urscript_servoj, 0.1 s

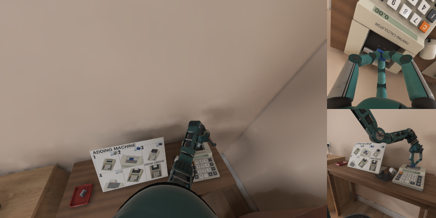R joints 21 28 74 -33 -80 -124, 519 -236 103, 0 0 -100, -20 98 0, 6, tips 0 -12 151, 10 6 152, -10 6 152. Torso joints 720. Base. Head 3 45. Camera 112 4 858, 71 3 -70, 4 -100 0
servoj([0.3748, 0.4937, 1.2994, -0.5779, -1.3982, -2.1574])
rq_move(244)
set_thumb([0.000, -0.012, 0.151])
set_index([0.010, 0.006, 0.152])
set_middle([-0.010, 0.006, 0.152])
set_torso([0.720])
set_base([0.000, 0.000, 0.0000])
set_head([0.0440, 0.7794])

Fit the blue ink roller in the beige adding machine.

servoj([0.3745, 0.4923, 1.2782, -0.5813, -1.3797, -2.1423])
rq_move(255)
set_thumb([0.000, -0.003, 0.147])
set_index([-0.003, -0.002, 0.144])
set_middle([0.002, -0.002, 0.144])
set_base([0.000, 0.000, -0.0002])
